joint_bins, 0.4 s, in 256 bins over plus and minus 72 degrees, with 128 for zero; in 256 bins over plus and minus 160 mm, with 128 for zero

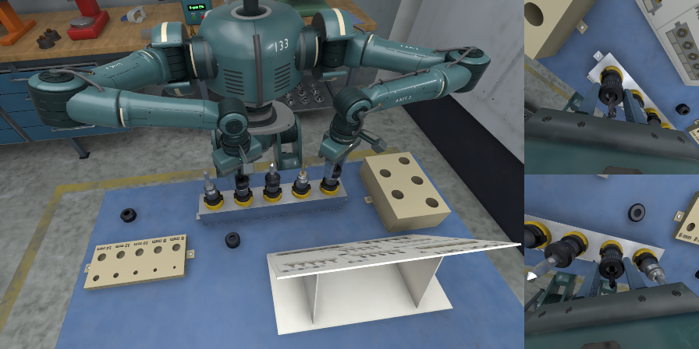R joints 107 30 -106 126 -83 76 -114, 324 -78 154, 0 -1 -100, 45 -89 1, 41. L joints 93 54 -93 133 90 -88 113, 325 177 152, 1 0 -100, 56 -83 0, 41. Torso joints 424. Base. Camera 760 -64 690, -64 6 -77, 13 99 -3

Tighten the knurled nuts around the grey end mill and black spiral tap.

131 127 125 127 130 125 208 69 128 128 128 128 128 128 46 69 128 128 128 128
